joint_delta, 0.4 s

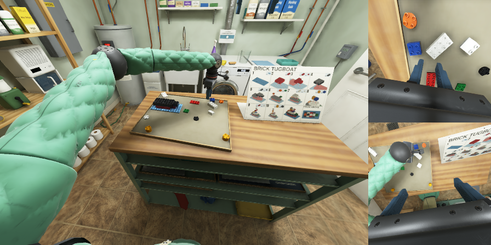R joints 130 36 -101 82 -60 107 -133, 787 -210 487, 0 0 -100, 0 -100 0, 110. L joints 101 12 -102 75 102 -83 -51, 882 -99 72, -1 1 -100, -93 37 1, 29. Torso joints 562. Camera 149 4 469, 75 6 -65, 8 -100 0

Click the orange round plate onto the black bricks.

R500499500501500500501500 L479404508378496495429500
